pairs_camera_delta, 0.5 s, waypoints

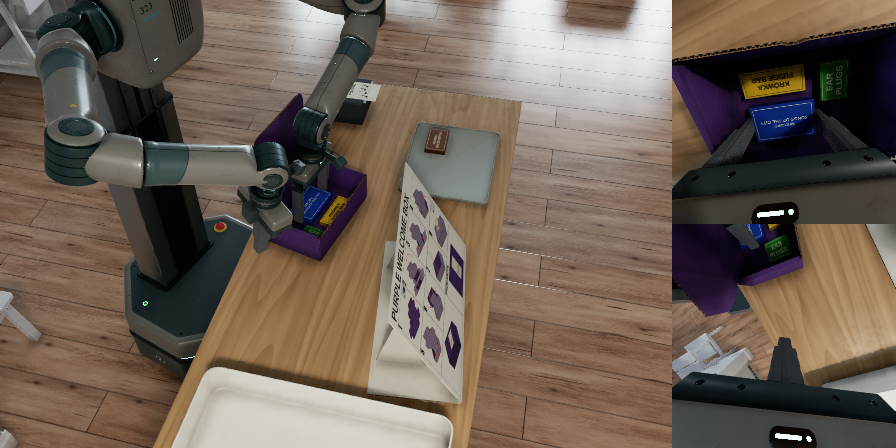R -161 46 1566, -14 60 79, 60 69 -41, 0. L -64 -55 1860, -3 65 76, -47 66 -58, 108. Base. Camera 1345, -4 -68 -73

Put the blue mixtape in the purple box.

R: position x=+0 y=+0 z=+0 grip=+1 | L: position x=+9 y=-68 z=-63 rotation rx=+0.0 ry=-0.2 rz=-0.2 grip=+15 | base forward=+0 left=+0 turn_left=+0.0
